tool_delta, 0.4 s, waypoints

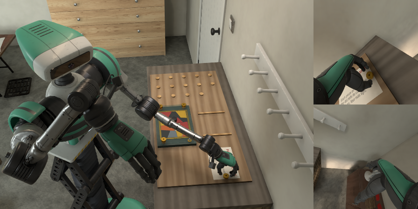R -73 629 497, 0 100 0, 89 0 -45, 96, tips 15 -12 123, 21 106 124, 4 106 125, -13 107 122, -28 104 102. L 289 1271 930, 0 100 1, -100 0 6, 34, tips 15 -22 125, 24 -71 125, 6 -72 125, -10 -40 66, -21 -39 59. Base. Camera 1319, -2 66 75, 100 4 0

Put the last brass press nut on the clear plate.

R500500500 L498497519500501500501t500500500i500500500m500501501r500500499l500500499 B500500500
